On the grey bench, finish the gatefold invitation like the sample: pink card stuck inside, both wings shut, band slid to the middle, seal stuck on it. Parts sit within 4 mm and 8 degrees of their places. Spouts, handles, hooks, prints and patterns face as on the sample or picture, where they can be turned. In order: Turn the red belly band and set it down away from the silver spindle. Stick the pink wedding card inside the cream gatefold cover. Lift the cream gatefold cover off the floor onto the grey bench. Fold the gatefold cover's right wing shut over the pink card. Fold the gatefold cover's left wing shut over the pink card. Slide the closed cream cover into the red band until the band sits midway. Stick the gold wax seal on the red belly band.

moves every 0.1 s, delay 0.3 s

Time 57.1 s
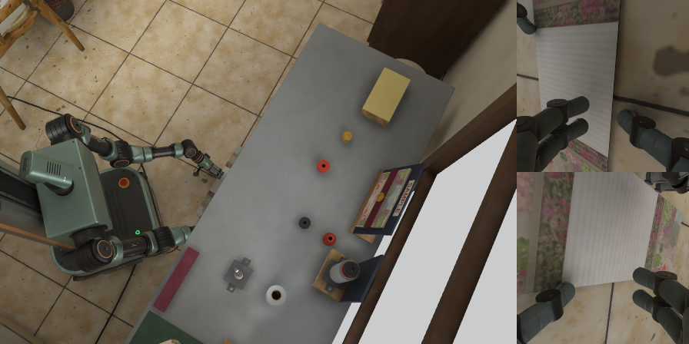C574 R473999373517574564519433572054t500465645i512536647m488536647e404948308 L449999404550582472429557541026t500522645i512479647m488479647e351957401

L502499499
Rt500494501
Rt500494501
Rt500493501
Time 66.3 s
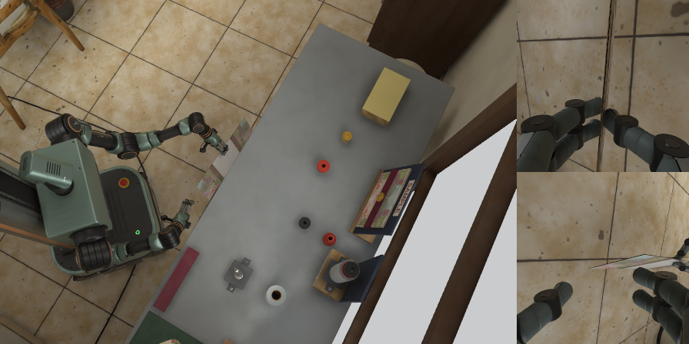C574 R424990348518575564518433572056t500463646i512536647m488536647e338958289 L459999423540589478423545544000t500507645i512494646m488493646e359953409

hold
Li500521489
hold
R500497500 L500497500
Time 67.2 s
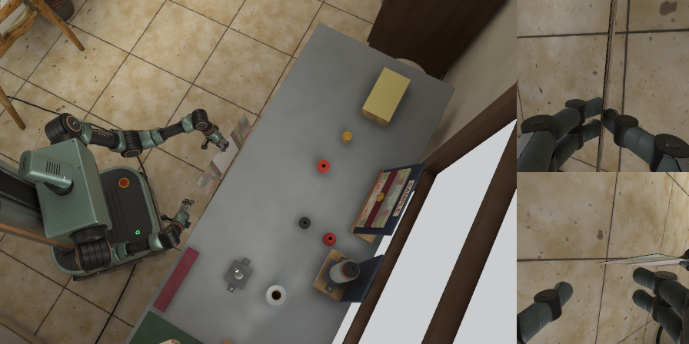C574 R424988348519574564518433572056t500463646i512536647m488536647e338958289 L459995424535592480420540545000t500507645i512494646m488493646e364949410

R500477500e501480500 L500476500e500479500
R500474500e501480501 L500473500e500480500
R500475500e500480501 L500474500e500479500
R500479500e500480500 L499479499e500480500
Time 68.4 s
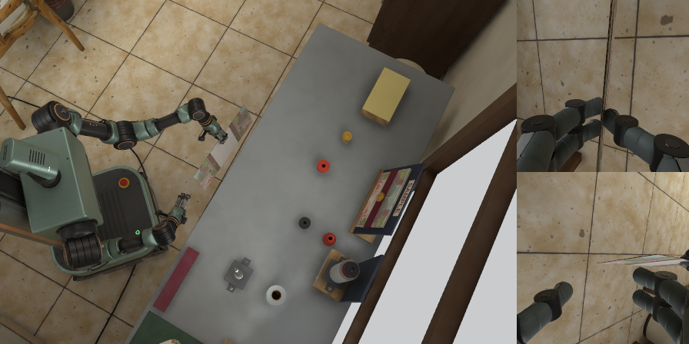C574 R424962348518575564518433572056t500463646i512536647m488536647e338933290 L459969424535592480420540545000t500507645i512494646m488493646e364924410

R499479500e500480500 L500479500e500480500
R499479500e500480500 L499478500e500480500
R500479500e500480500 L499478500e500480500
R500480500e500480500 L499480500e500480500
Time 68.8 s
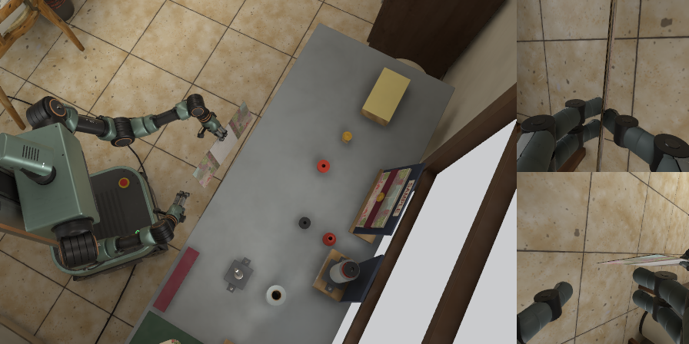C574 R424952348518575564518433572056t500463646i512536647m488536647e338924290 L459960425535592480420540545000t500507645i512494646m488493646e364915410

R500480499e500480500 L500480500e500480500
R499479499e500480500 L500479499e500480500
R499478500e500480500 L500478499e500479500
R500480500e500480500 L500479500e500480500
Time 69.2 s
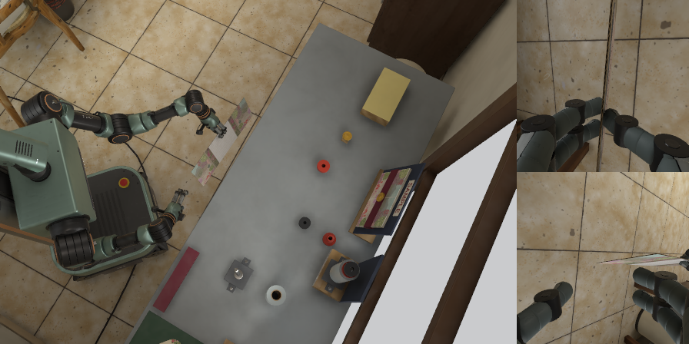C574 R424943348519574564518433572056t500463646i512536647m488536647e338915290 L459951425535592480420540545000t500507645i512494646m488493646e364907410

R500481500e500480500 L500480500e500480501
R500480500e500480500 L499479500e500480501
R499478500e500479501 L499478500e500479500
R499477500e500479500 L499478500e500479501
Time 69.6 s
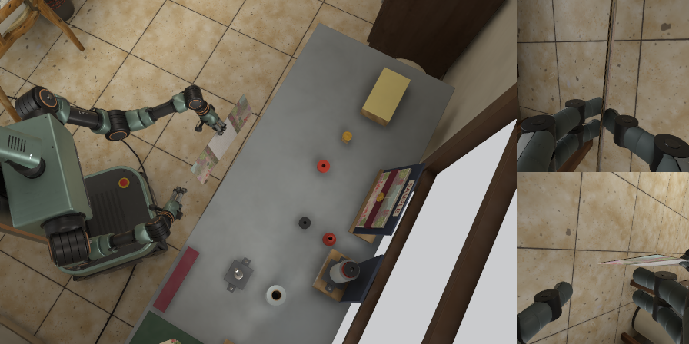C574 R424934348519575564518433572056t500463646i512536647m488536647e338906290 L459942425535592480420540545000t500507645i512494646m488493646e364898410

R500478500e500479500 L500478500e500479500
R500479499e501480500 L500478500e500479500
R500480499e500480500 L500479499e500480500
R499479500e500479500 L500478499e500479500
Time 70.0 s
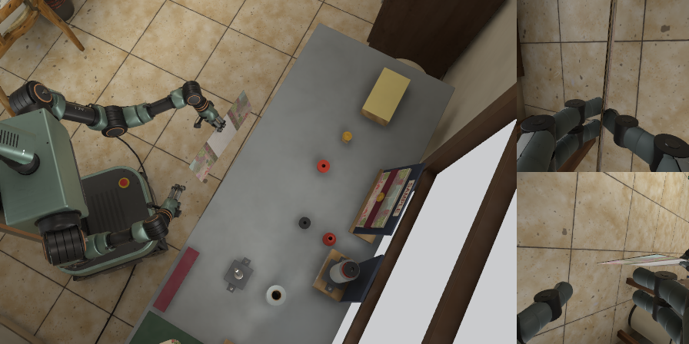C574 R424925348518574564518433572056t500463646i512536647m488536647e338897290 L459933425535592480420540545000t500507645i512494646m488493646e364889410

R499479500e500479500 L499479500e500479500
R499478500e500479500 L499479500e500479501
R500478500e501479500 L499478500e500479501
R500479500e501480500 L500478500e500479501
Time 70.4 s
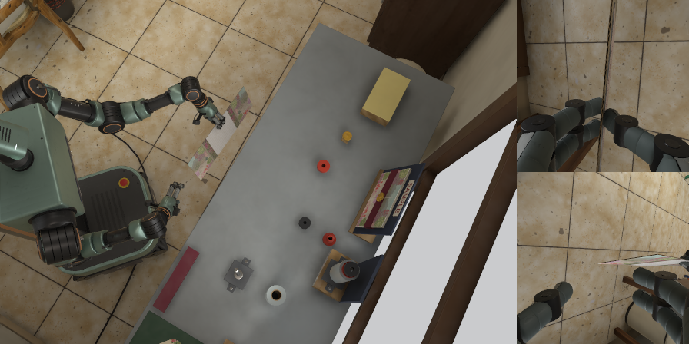C574 R424918348518575564518433572056t500463646i512536647m488536647e338888290 L459925424535592480420540545000t500507645i512494646m488493646e364880410

R500479499e500479500 L500479500e500479501
R499483499e500480499 L499483499e500480500
R499487500e500481499 L499486499e499482500
R499490500e500487500 L500489500e500487500
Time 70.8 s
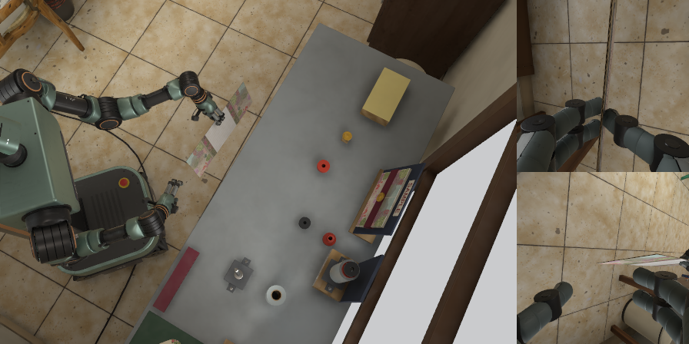C574 R424907348518574564518433572056t500463646i512536647m488536647e338879290 L459915425535592480420540545000t500507645i512494646m488493646e364870410

R500493500e500494500 L500492500t500478487i500521488e500493501
hold
hold
hold
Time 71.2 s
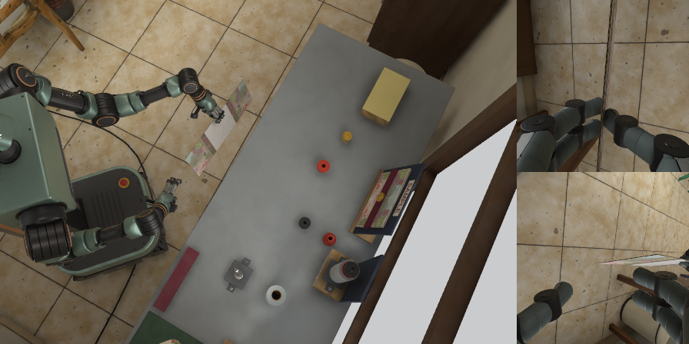C574 R424902348518575564518433572056t500463646i512536647m488536647e337871289 L459910425535592480420540545000t500507645i512494646m488493646e364863410

hold
R499496499 L499496500
R499493499e500494500 L499493500e500494501
R499489500e500489500 L500489500e500488501
R499486500e500485501 L500485500e500485500
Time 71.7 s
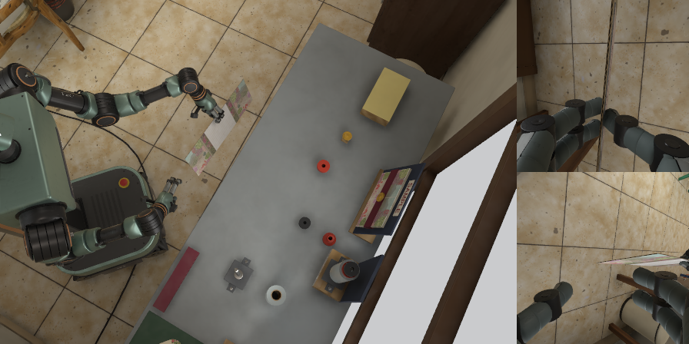C574 R424902348518574564518433572056t500463646i512536647m488536647e338871289 L459909425535592480420540545000t500507645i512494646m488493646e364862410

R500483500e501483500 L499482500e500483500
R500480500e501481500 L499479499e500480500
R499477500e501480501 L500476499e501479500
R499473499e501480502 L500473500e501479501
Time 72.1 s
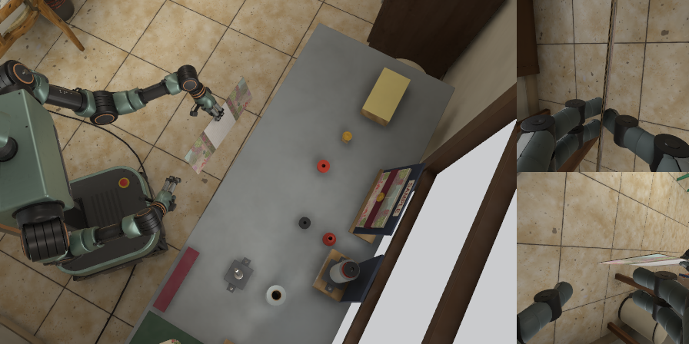C574 R424897348518575564518433572056t500463646i512536647m488536647e337866289 L459904425535592480420540545000t500507645i512494646m488493646e364858410

R499474499e501480501 L499474500e501479501
R500478500e501480501 L499478500e500479501
R500479500e501480501 L499479499e500480500
R500478500e501480501 L500478500e500479500
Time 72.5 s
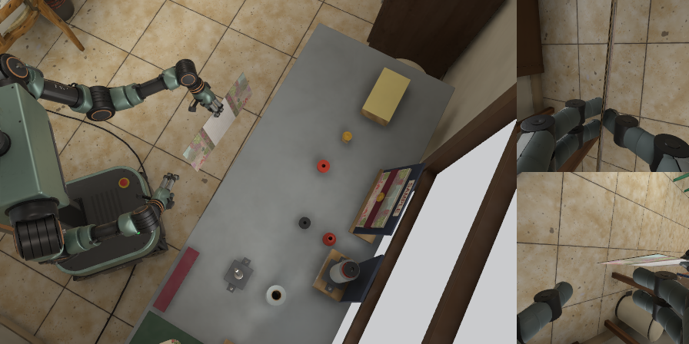C574 R424886348518575564518433572056t500463646i512536647m488536647e338858290 L459894425535591480420540545000t500507645i512494646m488493646e364850410

R499480500e500480500 L499480500e500480501
R499480500e500480500 L499479500e500480501
R499480499e500480500 L499479499e500480500
R499479499e501481500 L500479499e501480500
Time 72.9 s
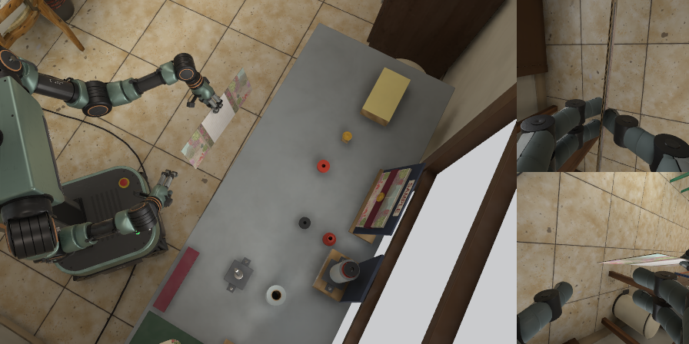C574 R424877348518575564518433572056t500463646i512536647m488536647e338849290 L459885425535592480420540545000t500507645i512494646m488493646e364841410

R499479500e501481500 L500479500e500480501
R500479500e501480500 L499479500e500479501
R500480500e501479500 L499480500e500479501
R499479499e500479500 L499479499e500479500
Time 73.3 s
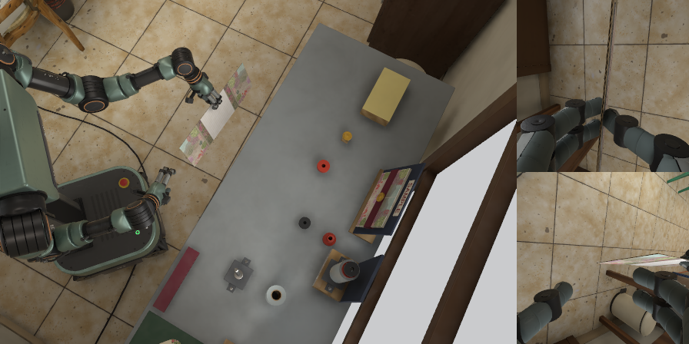C574 R424869348518575564518433572056t500463646i512536647m488536647e338840290 L459876424535592480420540545000t500507645i512494646m488493646e364832410

R499478499e500479500 L499477500e500479500
R499477500e501479501 L499477500e500479501
R499479500e501480501 L499479500e501479501
R500479500e501480500 L500479499e501479500
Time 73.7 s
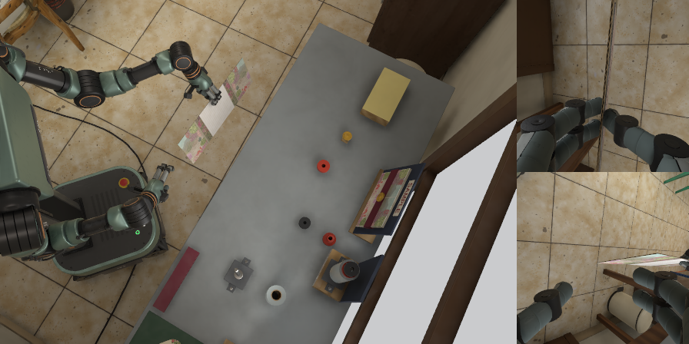C574 R424860348518575564518433572056t500463646i512536647m488536647e338831290 L459867425535592480420540545000t500507645i512494646m488493646e364823410

R499479499e501480500 L500478499e501479500
R499478499e501480500 L499477499e500479501
R499480500e500480500 L499479500e500479501
R499479500e501480501 L499479500e500479501
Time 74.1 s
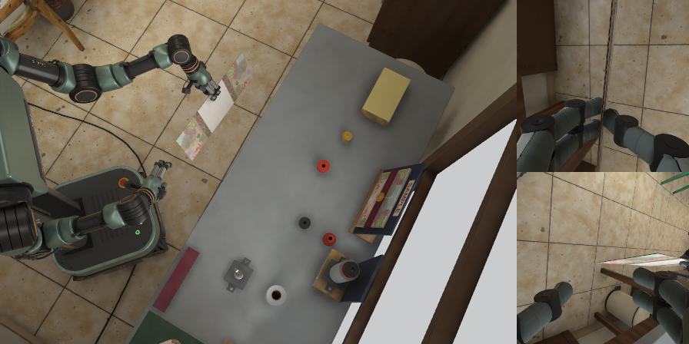C574 R424851348518575564518433572056t500463646i512536647m488536647e338822290 L459858425535592480420540545000t500507645i512494646m488493646e364814410

R499479500e501480500 L499479500e500479501
R500479499e501480500 L499479500e500479501
R500479499e501480500 L499478500e500479501
R499479500e501480501 L499479499e501479500
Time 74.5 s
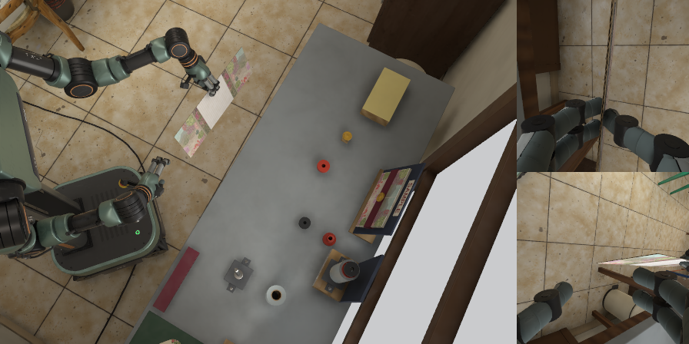C574 R424842348518575564518433572056t500463646i512536647m488536647e338813290 L459849425535592480420540545000t500507645i512494646m488493646e364805410

R499478500e500479501 L500477499e501479500
R499480500e501480500 L500479499e501479500
R499479499e501480500 L499478500e500479501
R499478499e501480500 L499478500e500479501
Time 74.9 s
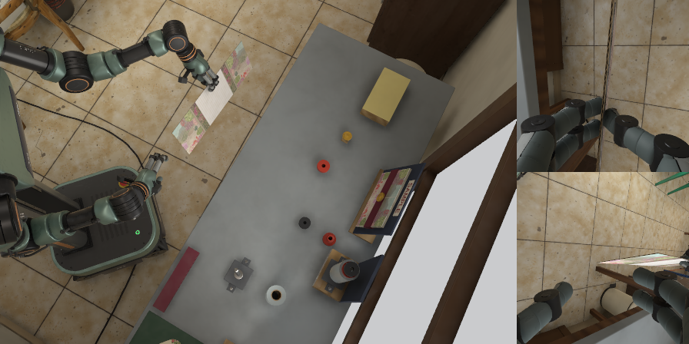C574 R424833348518575564518433572056t500463646i512536647m488536647e338804290 L459840425535592480420540545000t500507645i512494646m488493646e364796410

R499479500e501480500 L499479500e500480501
R499480500e501480500 L499480499e500479500
R499481500e501480500 L499481499e500479500
R499482499e500479499 L499482499e500479501
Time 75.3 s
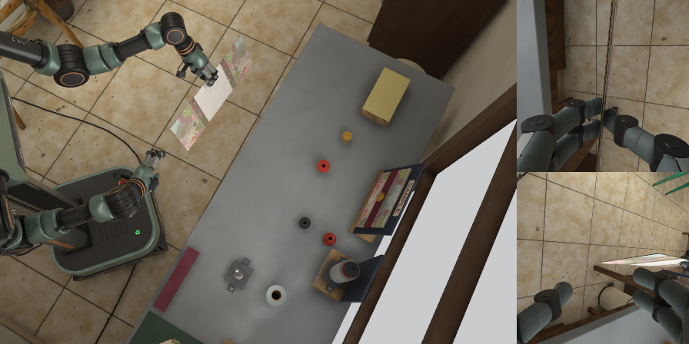C574 R424824348518575564518433572056t500463646i512536647m488536647e338795290 L459831425535592480420540545000t500507645i512494646m488493646e364787410

R499486499e500482499 L499485500e500481501
R499489499e501487499 L499489500e500487501
R499493500e501493500 L499493500e500493501
hold
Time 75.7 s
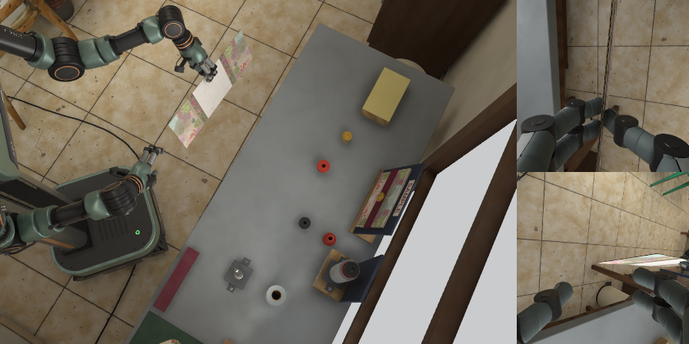C574 R424816348519575564518433572056t500463646i512536647m488536647e337786289 L459823424535592480420540545000t500507645i512494646m488493646e363778410

R500498500 L500497500
hold
hold
L499498499
L498498500
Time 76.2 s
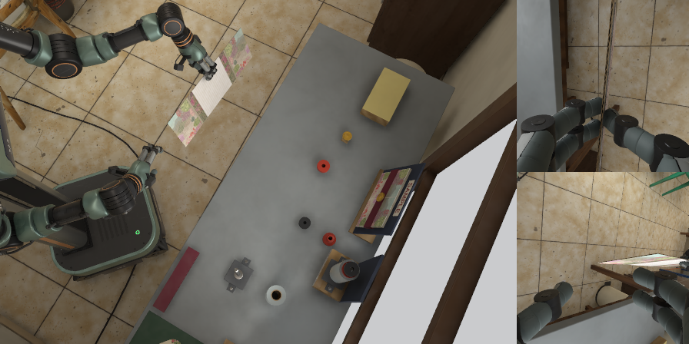C574 R424814348518575564518433572056t500463646i512536647m488536647e337782289 L459821425535592480420540545000t500507645i512494646m488493646e363774410

L492498503500498501500
L485498507500495503500
L472497513500491505500
L462497518500487507500t500479488i500522487m500519490
L455497522500484509500
L454497524500483509500
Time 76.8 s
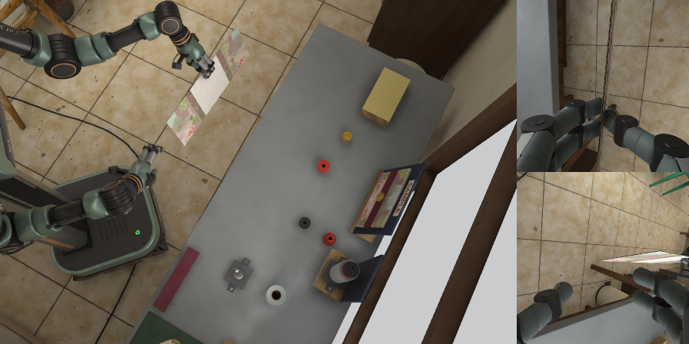C574 R424814348518574564518433572056t500463646i512536647m488536647e338782289 L456821426534592481418538542000t500507645i512494646m488493646e361775411

L453497524500483509500
L453497524499483510500
L453496524499483510500
L454496523500484510500
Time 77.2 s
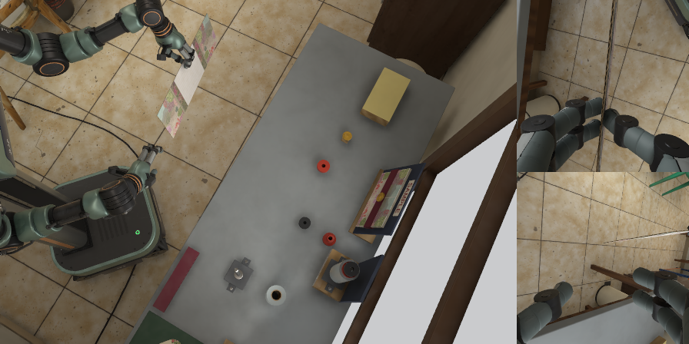C574 R424814348518574564518433572056t500463646i512536647m488536647e338782289 L438820436526596488407528522000t500507645i512495646m488493646e349780416

L454497523500484510500
L453497524500483509500
L453497525500483510500
L454497524500483510500
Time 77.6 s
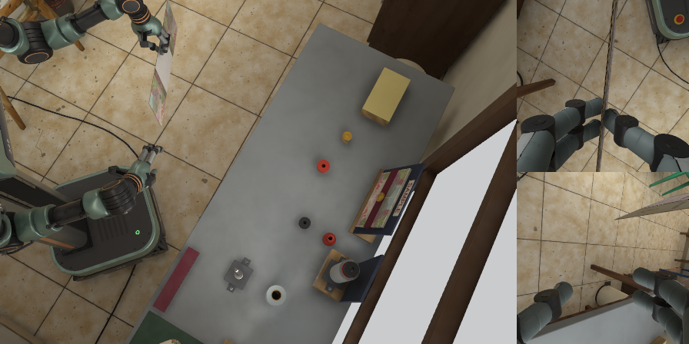C574 R424814348518574564518433572056t500463646i512536647m488536647e338782289 L417819447514599493401514497000t500507645i512495646m488493646e336781426

L453497524500483510500
L453497524500483509500
L455497522500484509500
L460497520499486508500
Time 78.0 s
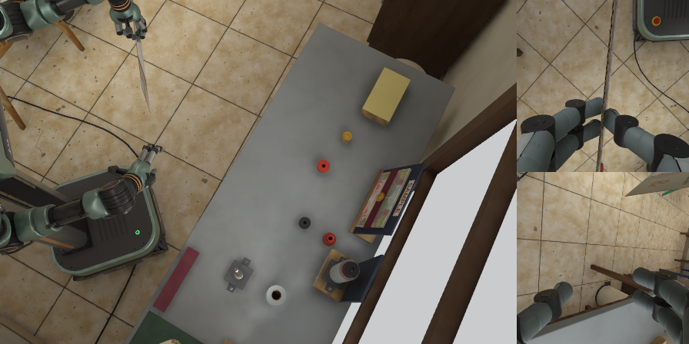C574 R424814348518574564518433572056t500463646i512536647m488536647e338782289 L397818458502600495404500472000t500507645i512495646m488493646e321775440

L470497515499489506500
L482497509500493504500
L491498503
L497499500500499501500
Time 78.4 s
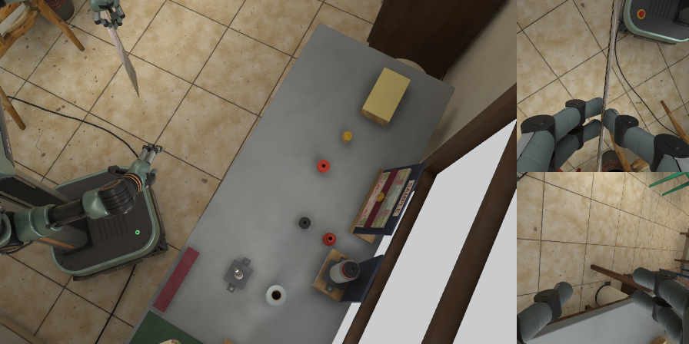C574 R424814348518575564518433572056t500463646i512536647m488536647e338782289 L377818468489599494414488450000t500507645i512495646m488493646e306762454

hold
hold
hold
hold
